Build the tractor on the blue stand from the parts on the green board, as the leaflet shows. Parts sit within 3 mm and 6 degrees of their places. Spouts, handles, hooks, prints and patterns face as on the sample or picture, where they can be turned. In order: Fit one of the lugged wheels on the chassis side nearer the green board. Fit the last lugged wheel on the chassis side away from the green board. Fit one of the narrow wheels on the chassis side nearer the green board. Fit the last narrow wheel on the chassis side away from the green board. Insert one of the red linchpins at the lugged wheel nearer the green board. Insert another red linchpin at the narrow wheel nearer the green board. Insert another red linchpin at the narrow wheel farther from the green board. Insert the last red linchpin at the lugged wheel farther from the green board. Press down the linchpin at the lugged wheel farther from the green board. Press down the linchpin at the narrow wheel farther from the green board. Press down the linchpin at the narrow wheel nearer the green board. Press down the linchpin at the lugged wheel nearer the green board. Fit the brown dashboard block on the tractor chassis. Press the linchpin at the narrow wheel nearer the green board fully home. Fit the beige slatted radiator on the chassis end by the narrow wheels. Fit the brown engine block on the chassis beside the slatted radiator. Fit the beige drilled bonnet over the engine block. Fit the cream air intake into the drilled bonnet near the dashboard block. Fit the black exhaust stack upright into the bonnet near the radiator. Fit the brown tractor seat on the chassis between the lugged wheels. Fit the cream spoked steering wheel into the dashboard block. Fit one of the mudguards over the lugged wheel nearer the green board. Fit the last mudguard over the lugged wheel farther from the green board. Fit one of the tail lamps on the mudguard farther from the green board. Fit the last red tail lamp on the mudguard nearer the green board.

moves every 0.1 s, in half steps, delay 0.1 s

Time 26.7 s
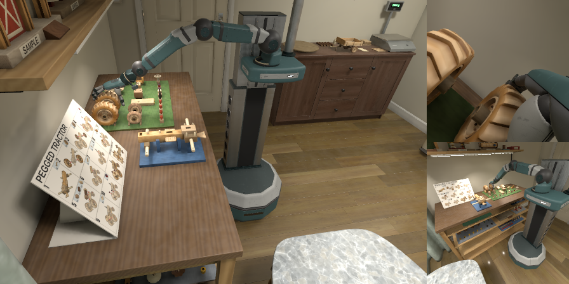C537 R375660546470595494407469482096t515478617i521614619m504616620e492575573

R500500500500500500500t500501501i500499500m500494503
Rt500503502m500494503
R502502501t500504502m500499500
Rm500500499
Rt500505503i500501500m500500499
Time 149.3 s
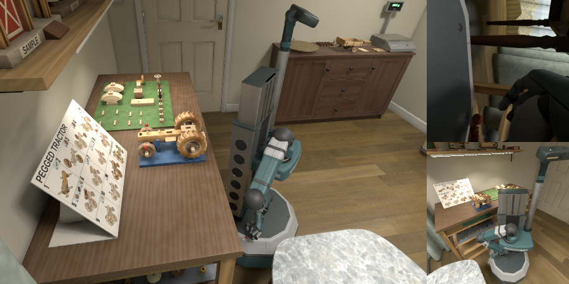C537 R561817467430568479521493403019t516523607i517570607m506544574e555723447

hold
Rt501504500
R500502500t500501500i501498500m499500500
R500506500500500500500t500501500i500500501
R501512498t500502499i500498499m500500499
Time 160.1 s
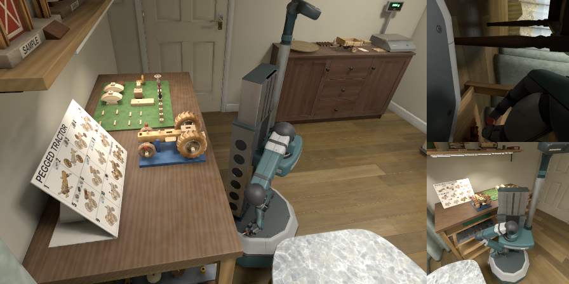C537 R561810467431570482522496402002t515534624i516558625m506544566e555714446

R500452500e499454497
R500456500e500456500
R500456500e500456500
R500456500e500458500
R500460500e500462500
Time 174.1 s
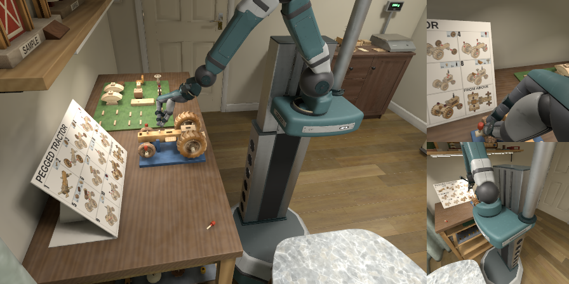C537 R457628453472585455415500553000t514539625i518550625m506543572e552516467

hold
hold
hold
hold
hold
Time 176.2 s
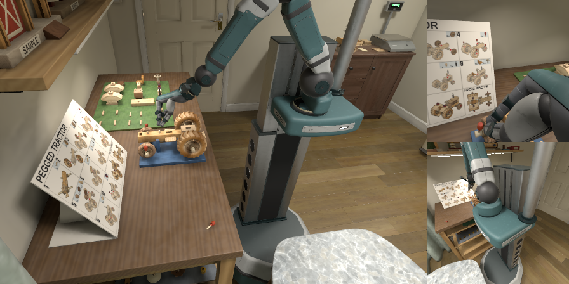C537 R457628453472585455415500553000t514538624i518550625m506543572e552516467

R542528441487496511500t500484500i498521501m500500502
R552536423484494514500i497521501m500500502
R556540414482492513500t500492500i499511499
R559542413480492512500t500498500i499503499
R559542413479490514500i500499499
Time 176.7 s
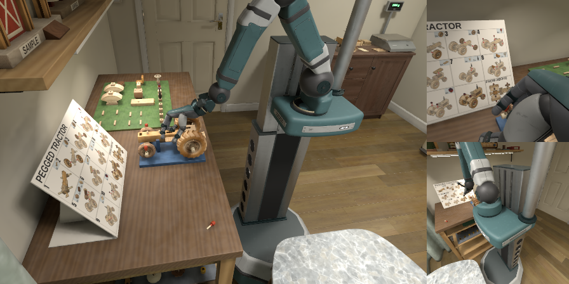C537 R467636437466576444413497549019t514523624i515572627m506544574e548519461

R557542413477488513500
R558542411477488510500t501501500
R558542411477486509500
R558542411476486508500
R558542411474484507500t500501500
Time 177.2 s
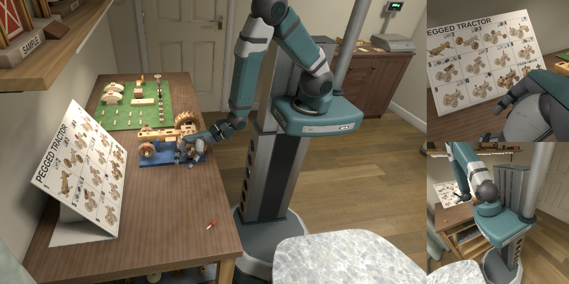C537 R482646414466560428409497541018t515524624i515571626m506544574e538531447

R557542413474484507500
R557544413474482507500
R556544414475482505500
R552544419476484503500
R544550433479486500500
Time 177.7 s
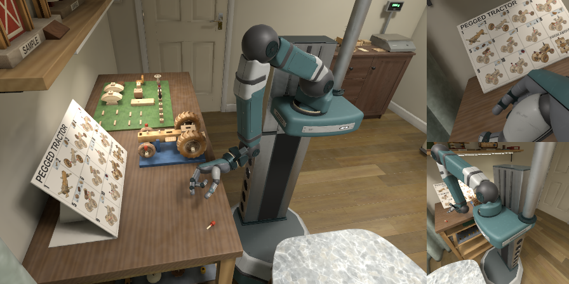C537 R497657391474540412404500528018t515525624i515571626m506544574e533551427

R533556450484490501500
R519552472491494500500
R507542490
R503524499
hold
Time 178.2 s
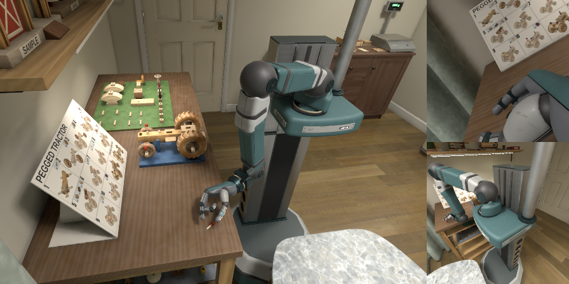C537 R505669380482529406402502520017t515525624i515571626m506544574e533569416

hold
hold
R500506500
R501514498
R503518499
R504518497500500500500
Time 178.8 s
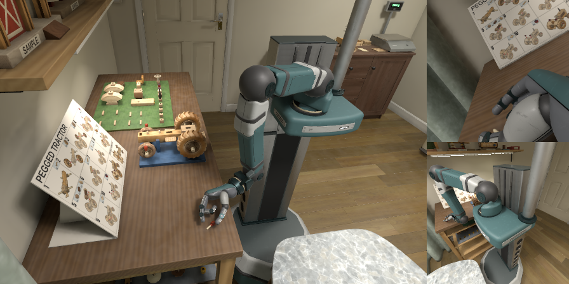C537 R505671380482529406402502520017t515525624i515571626m506544574e532571415

R504518497
R503516499
R503510499500500500500
hold
R500500500
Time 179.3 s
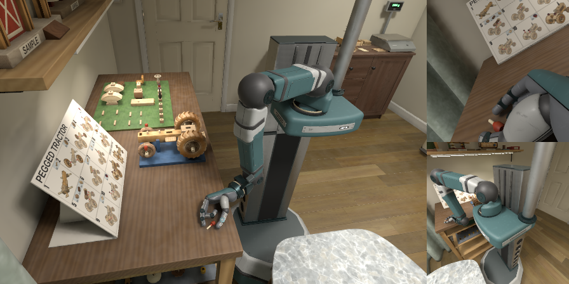C537 R506676380482529406402502519017t515525624i515571626m506544574e532576414

hold
R500500500
R504502500
R508502497502498501500
R509502496
R508502493500498500500
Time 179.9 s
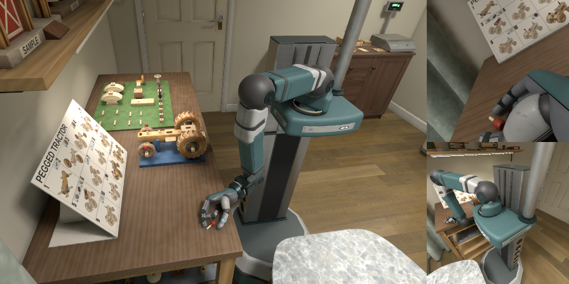C537 R507676379483529406402502518017t515525624i515571626m506544574e532576414

R508500493
R506500492500498500500
R506500492500498500500
R508500493500498500500
R507500495500498500500
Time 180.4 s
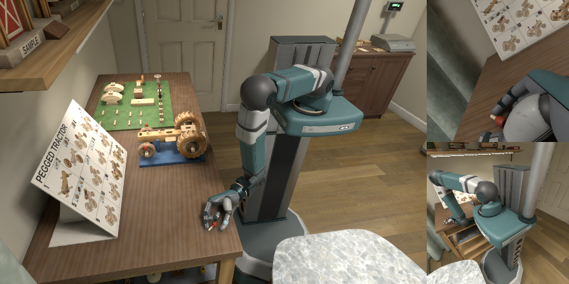C537 R508676378485529406401502516017t515525624i515571626m506544574e533576413

R507500495
hold
hold
R500500500500500500500
hold
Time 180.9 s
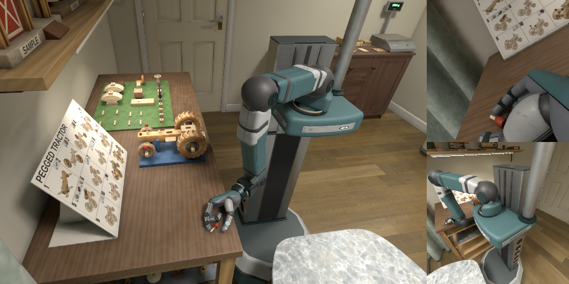C537 R510676377486529405401502515017t515525624i515571626m506544574e534576412

hold
R500502504
R502502510500502500500
R502502514m499499500
R502502514500502500500
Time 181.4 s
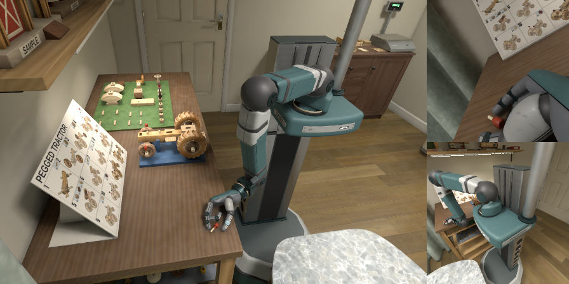C537 R510676378485529406401502516017t515525624i515571626m506544574e534577412

R501502512
R502502510498502499500
R501502507
hold
hold
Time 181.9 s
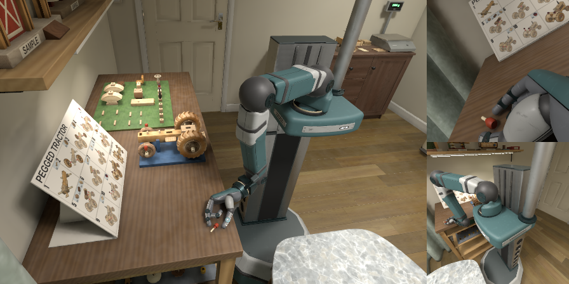C537 R510677381484529406402502517017t515525624i516571626m505543574e533578413

Rm501501501
Rt500504501i499495500m501501500
hold
Rt500504500i500494500
Rt500506500i501494500
Ri501494500
Rt500505500i501494500
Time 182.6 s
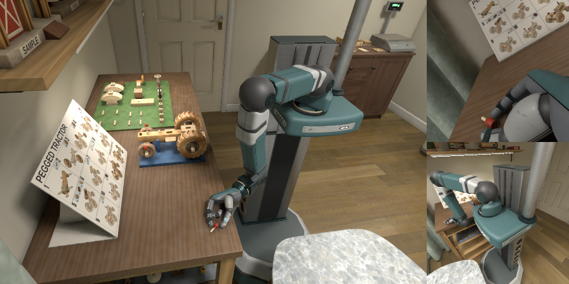C537 R510677381484529406402501517008t515530625i516563626m506543574e533577413

Rt500505500i500494500
Rt500505500i501494500
Rt500503499i500496498
Rt500504498i501494497m500500498
Rm500500497
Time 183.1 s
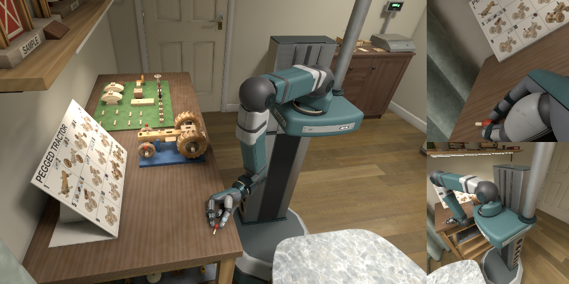C537 R510677381484529406402501517003t515533625i516559627m506544574e533577413

Rm500500497
Ri500496499m500500497
hold
hold
Rt500502499i500497499
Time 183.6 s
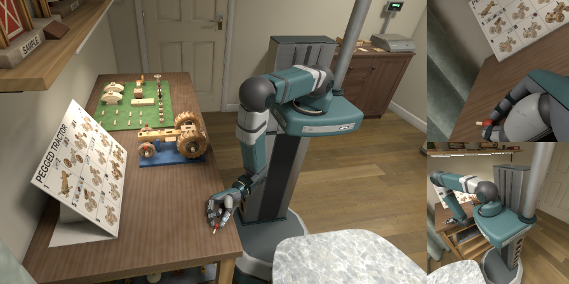C537 R510677381484529406402502517003t515533624i516558626m506544570e533577413

Rt500499500i501500500m500500501
Rt500498500i500502500
Rt500496500i500505500
Rt500496500
Rt500498500
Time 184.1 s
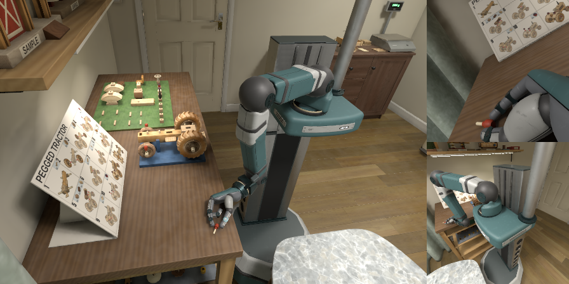C537 R510677381484529406402502517008t515530624i516561626m506544571e533578413

hold
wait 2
R500502496
R499502493
hold
hold
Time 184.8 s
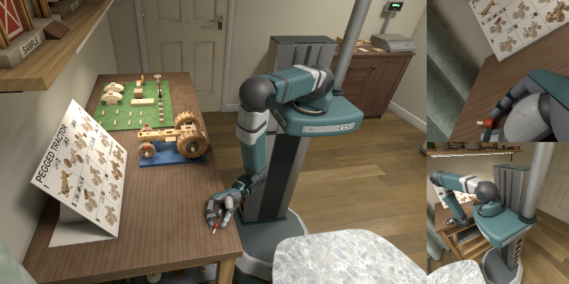C537 R510677380484529406402502517010t515528624i516563626m506544571e533577413

hold
Rt500506500i500494500m500499503
hold
Rt500506500i500494500
Rt500501499i500497499
Rt501505499i501494498
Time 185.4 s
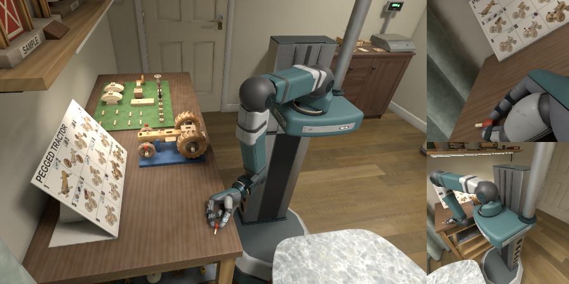C537 R510677380484529406402502517003t515533625i516559626m506543573e533577413

Rt501509497i502490496m501501498
Rt501512496i502489496m501500497
Rm501500497
Rt501511497m500500497
Rm500500497
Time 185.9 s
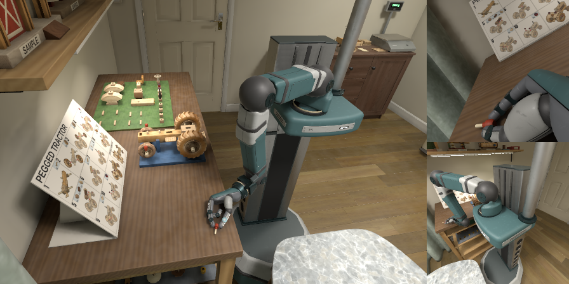C537 R510677380484529406401502517002t515533624i516557625m506543571e533577413

Rm500500497
hold
Rm500500497
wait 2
R501494498m501500497
R500484500502500501500
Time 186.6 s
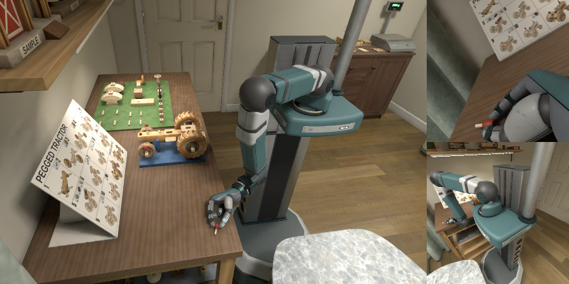C537 R510677380484529406401502517002t515533624i516557625m506544566e533577413

R495478509512500504500
R490476519523500508500t502508498i501493498m500501498
R483478527534498513500t501505499i500496499m500501500
R481480533542496515500m500500501
R479482536544494514500m500499503
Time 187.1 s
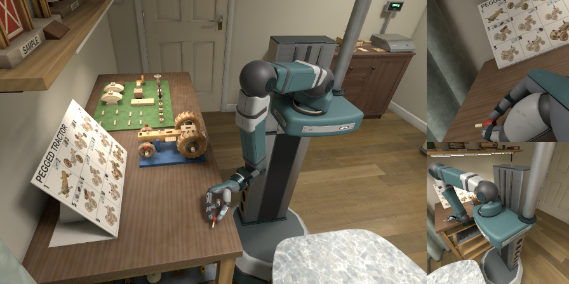C537 R507672385483545413402492515003t515533624i516558626m507545564e532568417

R480482539547494513500
R478482538547492513500
R478482538545490513500
R476484537546488511500
R478484538547486509500
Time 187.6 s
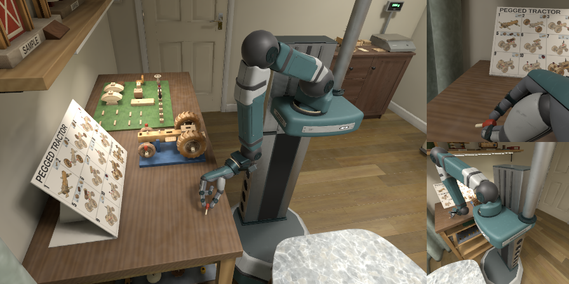C537 R502668395481575437403476501003t515533624i516558626m507544566e533551426

R476484537545484508500
R476484537545482508500
R476484537545482505500
R477482540545480505500
R479476545543480504500
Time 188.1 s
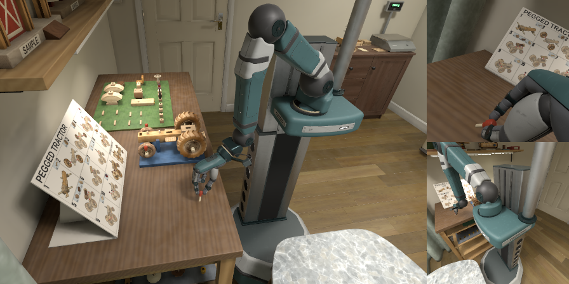C537 R495665406482593469407474475003t515533624i516558626m507544566e537538436

R479470552539482503500
R485464555535484502500
R487460554530488502500
R490458553525490500500i501494498
R490458553523492499500
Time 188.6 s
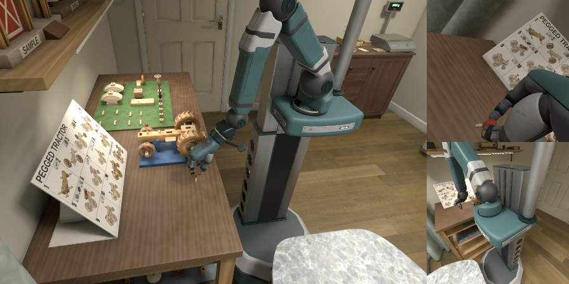C537 R491657421482598497412483455003t515533624i516558626m507544566e544525447

R490458553522492500500
R491460552521492500500i501495499
R491460552521492500500
R491460552521490500500
R491460552520490497500
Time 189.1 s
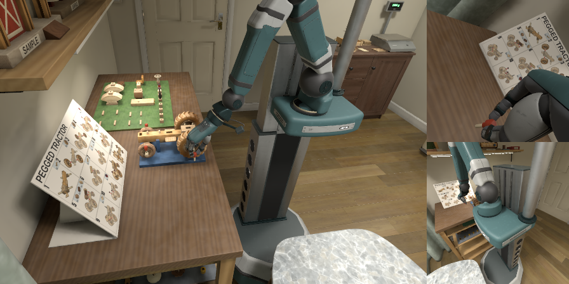C537 R489646435482597515416493446003t515533624i516558626m507544566e554516456

R491462552518492496500
R491474547512498499500
R493488539504504500500
R496498525
hold
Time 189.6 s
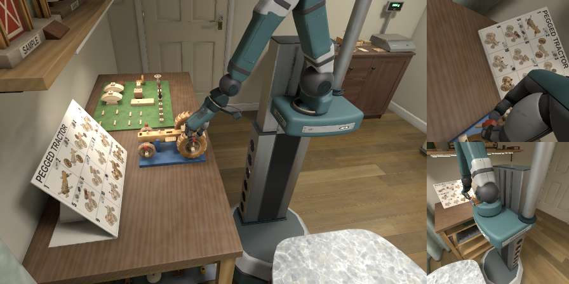C537 R487639446483595525418500443003t515533624i516558626m507544566e561512462

R498500504
R499500502500500500500
R499502502
R497512510502500501500
R497522519502502501500
R496526520502502501500
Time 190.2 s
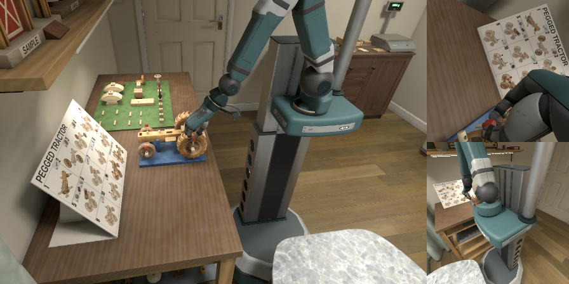C537 R487640448483595526417500444003t515533624i516558626m507544566e560512462

R497524519502502501500
R498514512
hold
hold
hold
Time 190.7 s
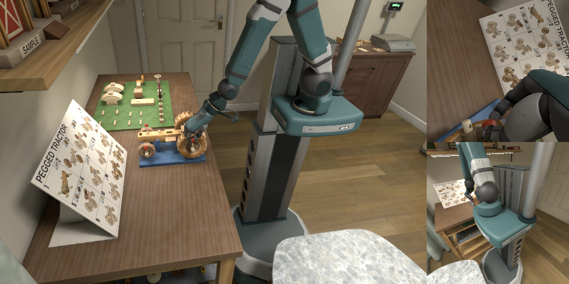C537 R486645451483595527416501445003t515533624i516558626m507544566e556514463

R503508499
R503514499
R501516498
R500514500
R500514500
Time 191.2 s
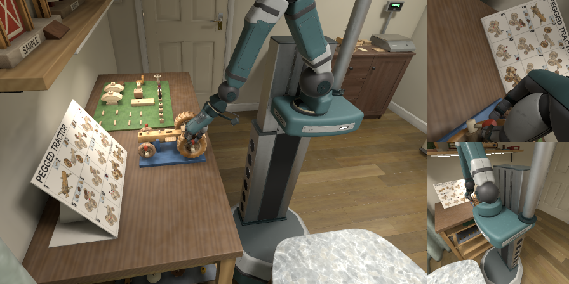C537 R487647451483595527417501445003t515533624i516558626m507544566e554515462

R500512500
R500508500
hold
hold
Rt500503499i500497499
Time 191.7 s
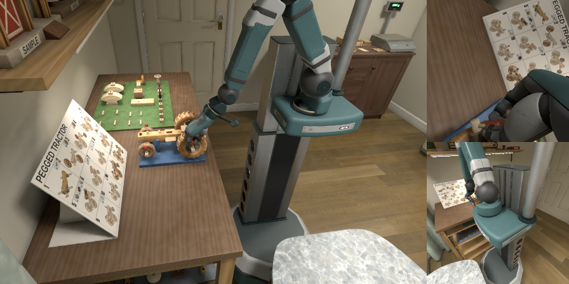C537 R487649451483595527417501445001t515534624i516557626m507544566e552517462

Rt500501500i500499500
Rt500499500i500501500
Rt500497500i500503500
Rt500495500i500505500
Rt500494500i499509499m500499503
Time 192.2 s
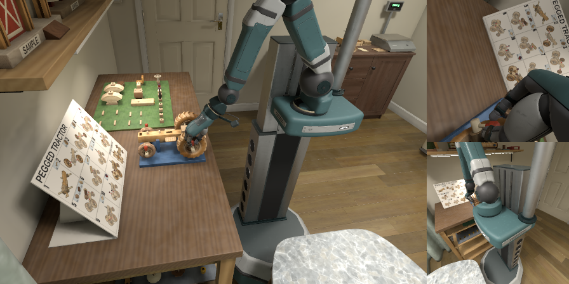C537 R487649451483595527417501445004t515532624i516559626m507544566e552517462

Rt500497500i499506500m500500505
Ri499503500m499500505
Rt500501500m499500505
Rm500500502
Rm500500502
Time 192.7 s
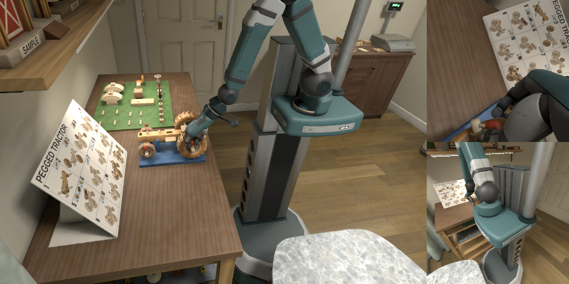C537 R487649451483595527416501445011t515528624i515566626m506543573e552517462

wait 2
R500500500497504501500
R499500502496506500500
R499500502495508497500
R499498502495508497500
R500498500495508497500m500500501
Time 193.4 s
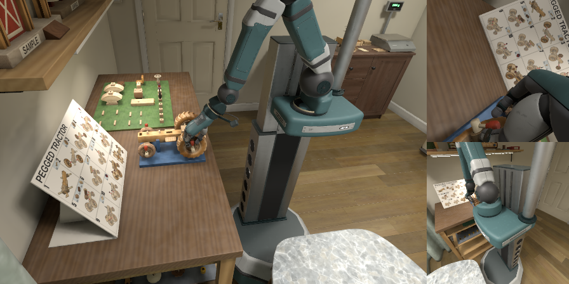C537 R487649451485596525414500449011t515529624i515565626m506543574e552517462

R500498500495506497500
R499500502495506497500
R499500502494508499500
R499500502494508499500
R499498502495508497500
